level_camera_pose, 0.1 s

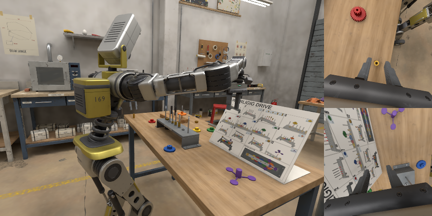R 351 162 792, 0 100 0, -90 0 -43, 44. L -237 322 1397, 18 91 -38, -91 0 -42, 34. Base. Camera 407, 1 22 98, 100 -2 0
R588540448500600500410500457044 L441581599518591462409500458034 B500500500

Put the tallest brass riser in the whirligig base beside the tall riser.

R588541448 L441586599518591462409500458034
